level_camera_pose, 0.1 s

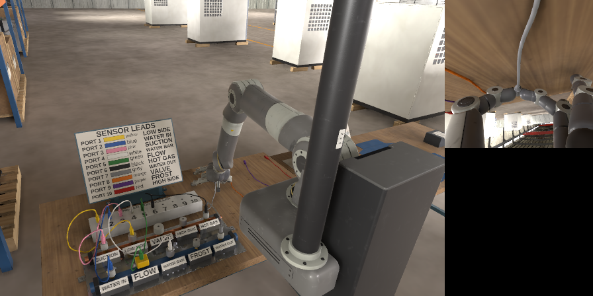R -11 873 1352, -13 78 61, -99 -13 -4, 6, tips 0 -17 158, 30 106 171, 0 12 161, -30 99 175. Base. Camera 898, 1 45 89, 100 -3 0
R497718588487578561401487496006t500500500i500500500m500500500r500500500 B500500500

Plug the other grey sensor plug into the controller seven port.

R497715588488578561401487496000t500510494i500491505m500483489r500495502
